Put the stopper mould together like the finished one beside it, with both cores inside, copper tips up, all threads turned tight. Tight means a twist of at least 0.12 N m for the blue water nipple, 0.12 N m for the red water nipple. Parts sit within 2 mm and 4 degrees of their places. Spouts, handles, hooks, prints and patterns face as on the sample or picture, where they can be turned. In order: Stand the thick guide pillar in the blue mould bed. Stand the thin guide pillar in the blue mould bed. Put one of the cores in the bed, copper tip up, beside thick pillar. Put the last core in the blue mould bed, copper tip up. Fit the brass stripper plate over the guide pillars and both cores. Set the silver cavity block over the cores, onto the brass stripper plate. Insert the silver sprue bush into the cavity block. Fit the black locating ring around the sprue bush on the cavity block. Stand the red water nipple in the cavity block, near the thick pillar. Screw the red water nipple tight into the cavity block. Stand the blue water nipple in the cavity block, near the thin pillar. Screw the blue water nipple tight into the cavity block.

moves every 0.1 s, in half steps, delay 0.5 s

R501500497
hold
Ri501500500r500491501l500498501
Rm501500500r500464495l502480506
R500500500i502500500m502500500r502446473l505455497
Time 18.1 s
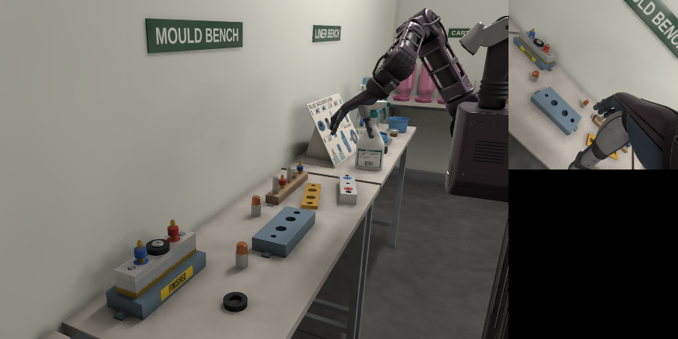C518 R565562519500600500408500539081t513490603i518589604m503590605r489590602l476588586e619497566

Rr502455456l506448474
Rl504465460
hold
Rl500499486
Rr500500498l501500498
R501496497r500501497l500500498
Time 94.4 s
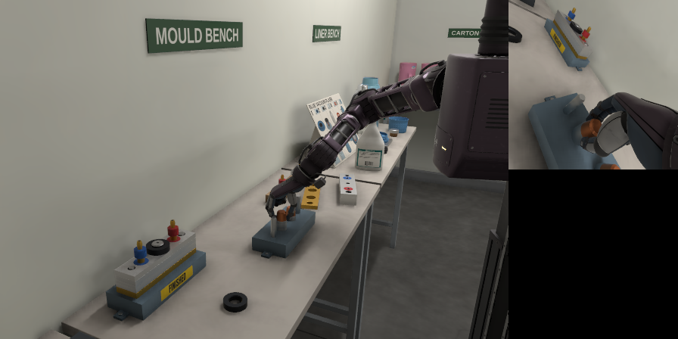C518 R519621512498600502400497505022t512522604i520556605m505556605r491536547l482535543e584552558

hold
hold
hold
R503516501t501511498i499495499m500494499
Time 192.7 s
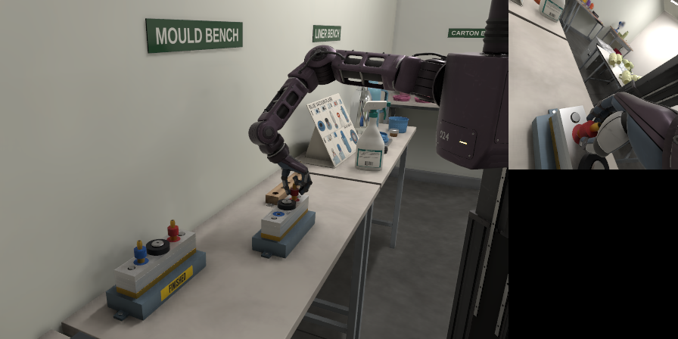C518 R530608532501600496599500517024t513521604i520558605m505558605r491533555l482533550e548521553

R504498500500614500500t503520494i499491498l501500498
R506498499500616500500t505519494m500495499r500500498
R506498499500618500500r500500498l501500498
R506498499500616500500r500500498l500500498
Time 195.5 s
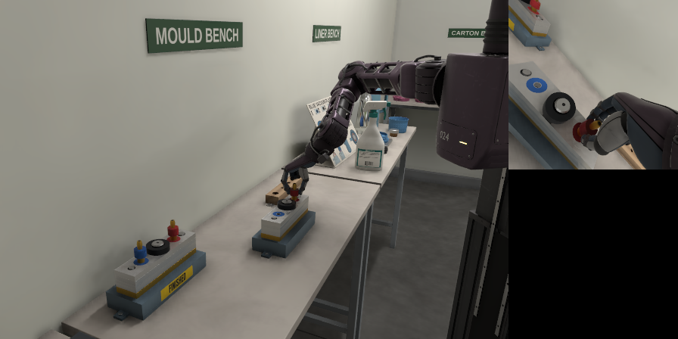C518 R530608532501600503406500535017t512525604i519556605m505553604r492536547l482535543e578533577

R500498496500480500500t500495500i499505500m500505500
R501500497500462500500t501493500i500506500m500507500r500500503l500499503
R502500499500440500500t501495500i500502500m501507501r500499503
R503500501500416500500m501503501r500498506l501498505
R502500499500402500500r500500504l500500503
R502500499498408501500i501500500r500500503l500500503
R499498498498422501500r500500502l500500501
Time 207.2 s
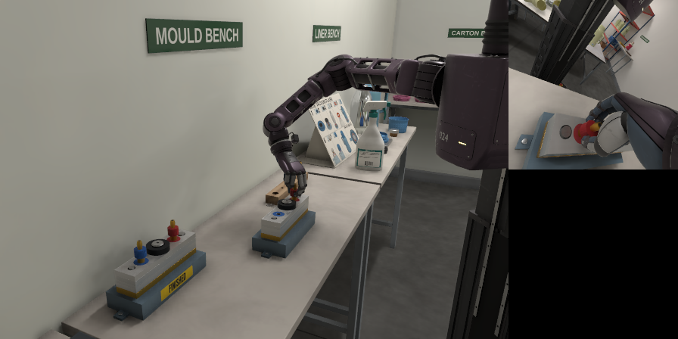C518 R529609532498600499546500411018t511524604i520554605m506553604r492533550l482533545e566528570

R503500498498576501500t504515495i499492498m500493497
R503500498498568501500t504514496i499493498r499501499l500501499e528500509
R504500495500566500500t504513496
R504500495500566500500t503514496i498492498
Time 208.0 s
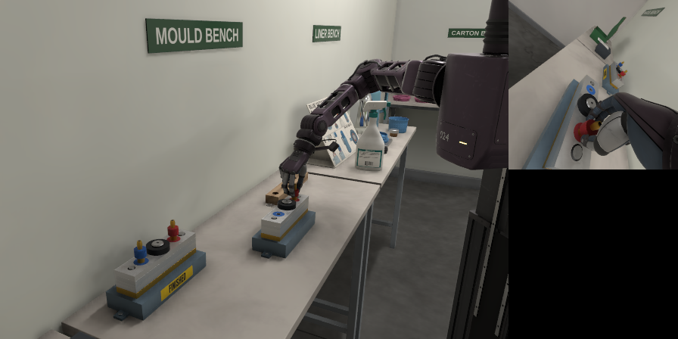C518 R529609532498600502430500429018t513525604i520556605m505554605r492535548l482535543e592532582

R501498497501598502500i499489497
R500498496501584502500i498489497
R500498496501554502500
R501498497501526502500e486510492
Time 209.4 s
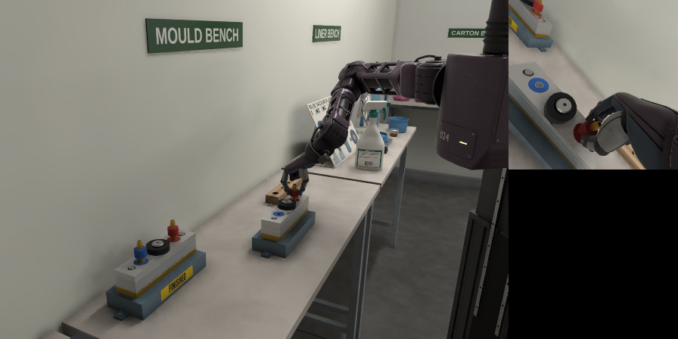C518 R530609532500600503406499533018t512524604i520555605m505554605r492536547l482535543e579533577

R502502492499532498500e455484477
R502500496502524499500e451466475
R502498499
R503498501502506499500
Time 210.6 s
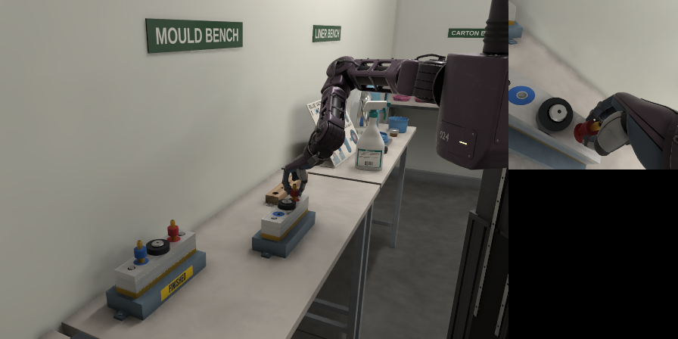C518 R530609532502600503418500558016t511525604i520555605m504553605r492536547l482535543e568529572

R500498500
Re496494498
Rt506524491i498486495m499488494
Rt506523492i498487496m499489495
Rt506522492i498488496
R501498497500502500500t505521493m499490496
R501498497500512500500i497489496m499491496e482488489
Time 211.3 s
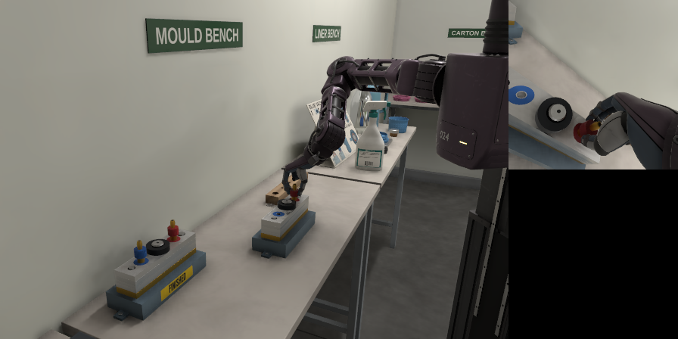C518 R530609532502600503418500558017t512524604i520555605m506553605r492536547l482535543e568529572

R501498497500522500500t505520493
R501500497500524500500t506520493
R500500500500520500500
R500498500500514500500t508524491i498487496m499489495e478476481
Rt508526489i498486495m499488494
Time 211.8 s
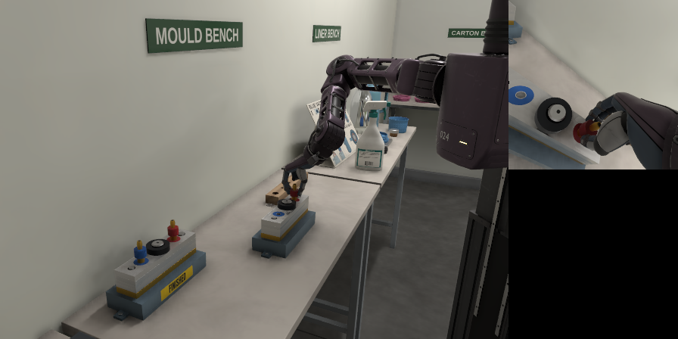C518 R530608532502600503418500558017t513524604i521554605m506553605r492536547l482535543e568528571

Rt508528489
Rm500489495
hold
hold
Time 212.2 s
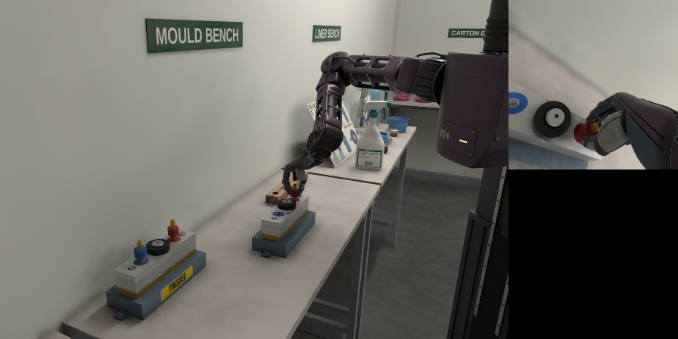C518 R530609532502600502427500568017t511524604i519554605m505553605r492536547l482535543e563526568

R498498497500498500500t505519494i499490497m500493497
R500498496500496500500t501506499i500497499m500498499
R501498497500492500500t500499500i500501500m500501500
R501498497500482500500t500497500i499503500m500504500e522508518
R502500495500460500500t500494500i499505500m500506500e546522536
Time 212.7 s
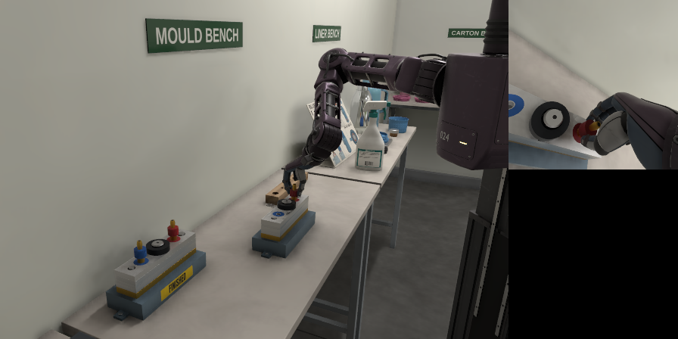C518 R530609533502600502429500570016t512524604i519554605m505552604r492536547l482535543e561523566

R502500496500440500500t501493500i500508500m500508500r500500501l500499501
R503500498500420500500t501495500i501504500r500498505l501498504
R502498499500408500500t501498500m501504501r500499504l500499503
R502500499498400501500r500498506l501499505e620536549
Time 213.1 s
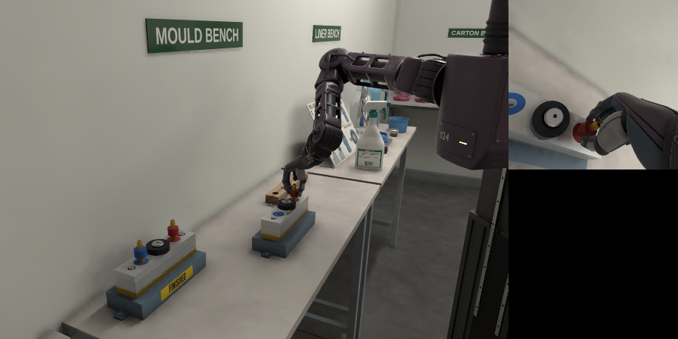C518 R530608532503600502426500568019t512522605i520556605m504553605r492536547l482535543e561523566

R502500499498400501500t500501500l500499503e603530536
R502500499498406501500r500499504l500499503e573516523
R502498499498418501500l500499502e541504511
R499498498501424502500
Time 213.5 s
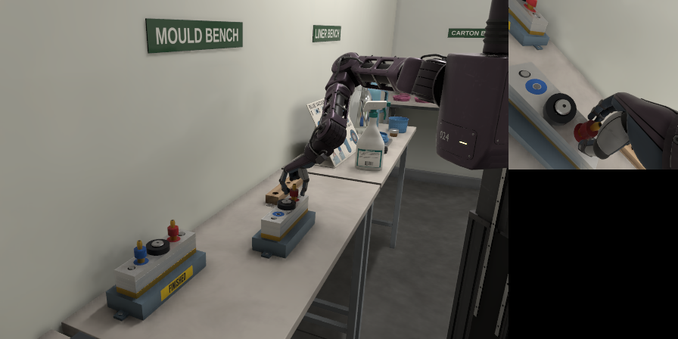C518 R530608532502600503405501530033t513516605i520563605m504561605r492535549l482534545e572527574

R497500499501430502500
R497500499501436502500
R499500498500438500500
R501498497500432500500
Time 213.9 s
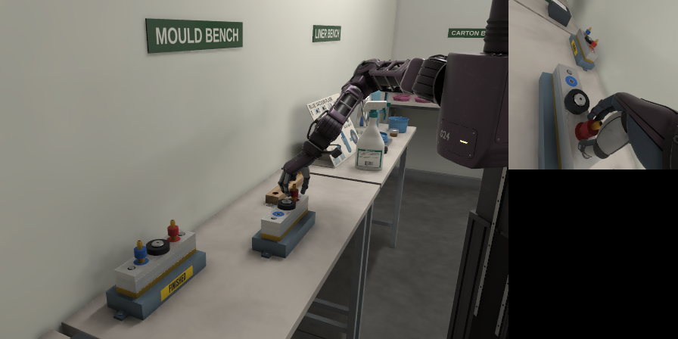C518 R530609532500600503406501466033t513517605i520562605m505562605r492534554l482533549e591531582

R502498495500426500500e469500490
R502498495498420501500e460502486
R502498495497412499500
R500498496497408499500
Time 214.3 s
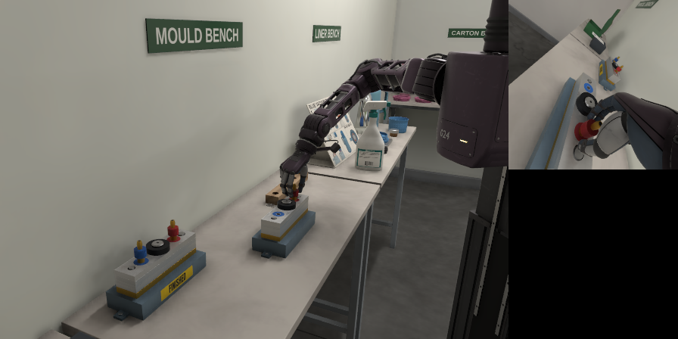C518 R530609533498600503435501424032t513517605i520562605m505562605r492534555l482532550e592531582

R500498496500418500500
R500498496500438500500
R502498496500466500500
hold
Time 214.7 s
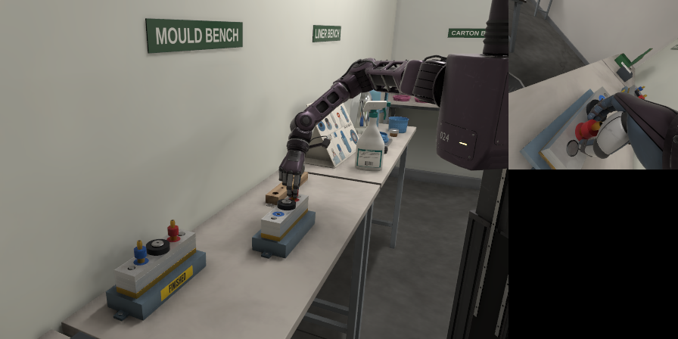C518 R530609532497600501475500403032t513517605i520562605m505562605r492534555l482532550e587531580

hold
hold
hold
hold
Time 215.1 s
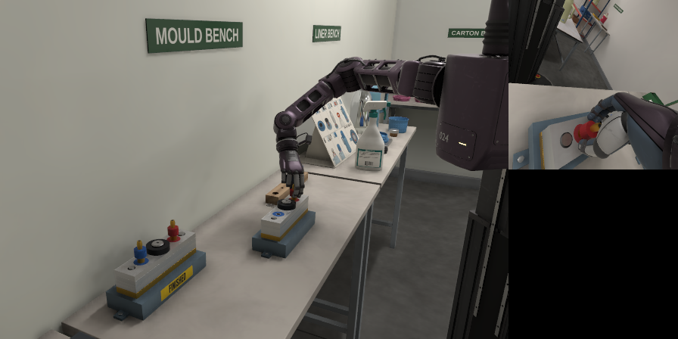C518 R529608532497600499524499403032t513517605i520562605m505562605r492534555l482532550e575530576

hold
R499500498
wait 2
R502500499
hold
Rt500504500i500497500m500496500
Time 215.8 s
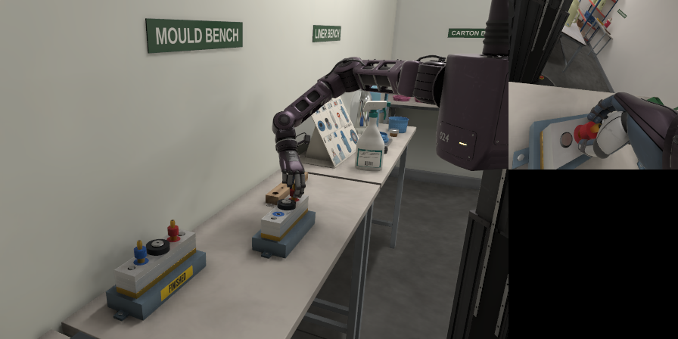C518 R530608532497600498526499404032t513517605i520562605m505562605r492534555l482532550e574530575

Rt500505500i500495500m500494500
Rt500505500
R501500497500502500500t500505500i500495500m500495500
R501500497500504500500t500504499i500499500m500498499
R502498496500510500500t501511497i499496499m500495498r500500499l500501499e512508505
R502498496500516500500t501518494i499493497m499492496r500500497l501500498e518510508
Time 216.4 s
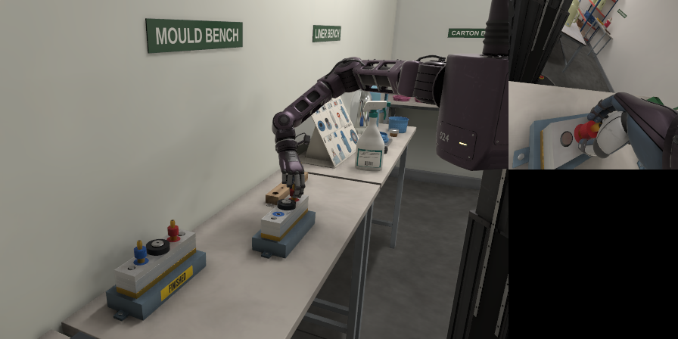C518 R529609532497600499526499404027t513520605i520560605m505559606r492534555l482532550e574530575

R503498498500534500500t502520493i499492497m499491496
R501498497501554502500t502520493i499492497m499490496l501501498
R501498497501572502500i499492498r500500498l501500498
R501498497500580500500t504517495i499493499m500491497r500500498
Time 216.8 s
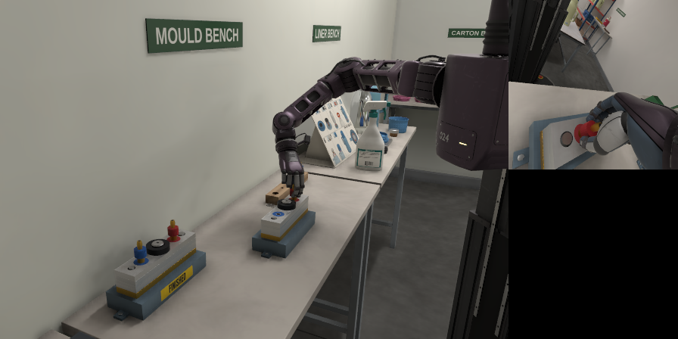C518 R529609532497600499525499403021t513522605i520556605m505556605r492534555l482532550e574530575

R502498499500580500500t506515496i499494499m500493498r500500498l500500498
R502498499500578500500t508517495i498494498m500492497r500500498l500500498
R500498500500576500500t509517495i498493498m500491496r500500498
R502498496500570500500t509513496i498494498m500494497r500500498l500501498
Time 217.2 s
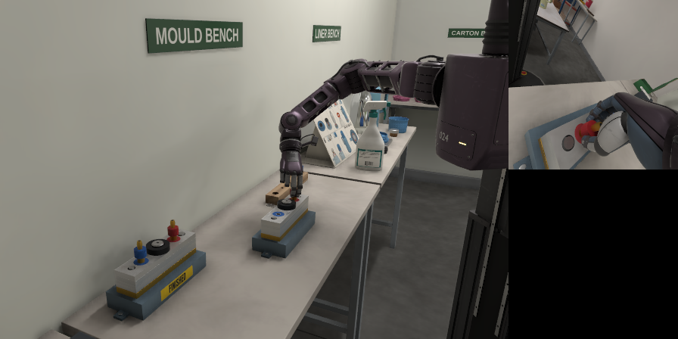C518 R529609532497600500497500400017t511524604i520554604m504554604r492534552l483533547e579531578

R504498495500566500500t510509498i499495499m500496499r500501498
R506500494500564500500t511507498m500499500
R504500495500560500500t510507499i499494499m501501501l500501499
R503498494500540500500t510506499i499496499r499501499
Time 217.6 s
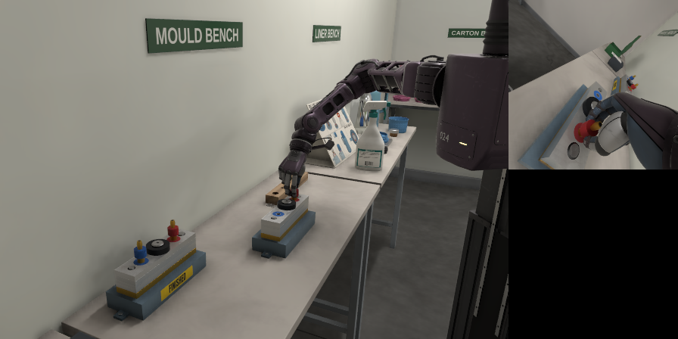C518 R529609532497600502442500419016t508526603i520555605m505553604r492534550l482533545e591531582

R502498495500518500500i498494498
Rt507507498i498495498
Rr500501500
Rt507508498i499495499
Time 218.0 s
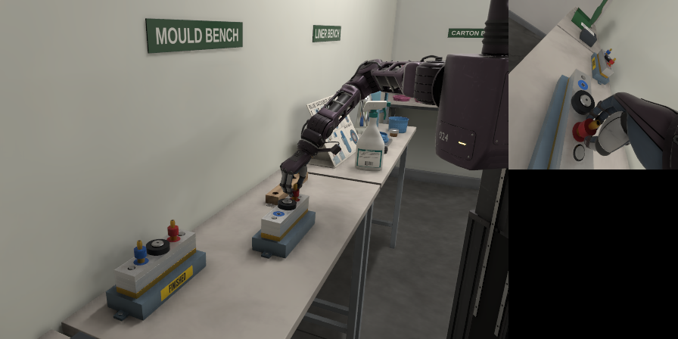C518 R529609533498600503413500450017t510525604i520556605m505553604r492534548l482534543e593532582

R501500497502508499500t505516495i499491498m499494498l500500501
R501500497502524499500t504525490i499487496m499489495r500500501
R501500497502540499500t504528488i499485495m499488494
R501500497502552499500t505528488m500487494r500500499
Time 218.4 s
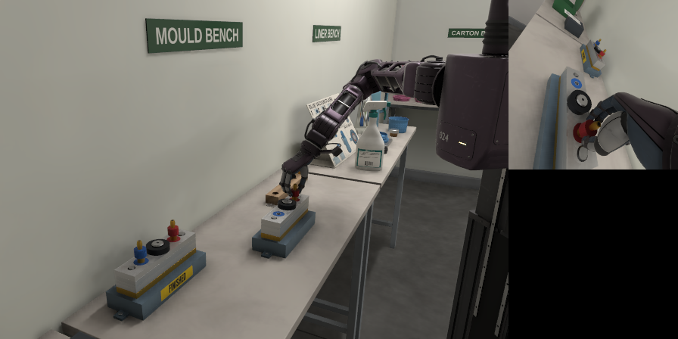C518 R529608532498600502410499457019t511523604i519556605m505554605r491535547l482535543e593532582

R500500500502554499500i498485495l500500499
R500500500502546499500t508528488r500501499
R500500500500530500500t510528488m499486494
R502500499500516500500
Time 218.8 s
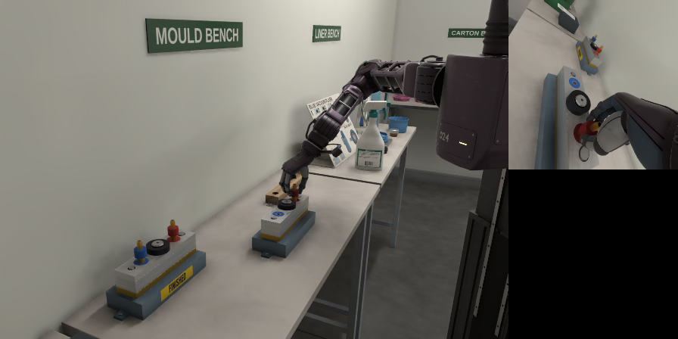C518 R530608532498600503406499466017t513524604i519555605m505554605r492536548l482535543e592532582

R502500499502506499500
Rt512527489i497487495m500488495
Rt512526489
Rt512525490m500489495
